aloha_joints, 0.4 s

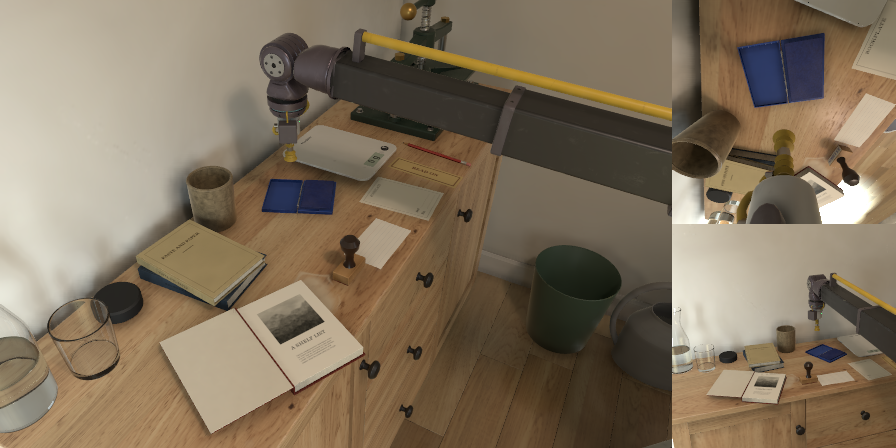R joints 42 94 223 245 0 -94 -118, 750 -636 923, 0 0 -100, -97 25 0, 40. Torso joints 546. Camera 917 245 1465, -22 -76 -61, -96 27 0
[0.737, 1.644, 0.223, 0.245, -0.001, -1.646, -2.056, 1.00, 0.546]

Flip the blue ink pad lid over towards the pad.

[0.763, 1.578, 0.244, 0.266, 0.002, -1.580, -2.247, 1.00, 0.546]
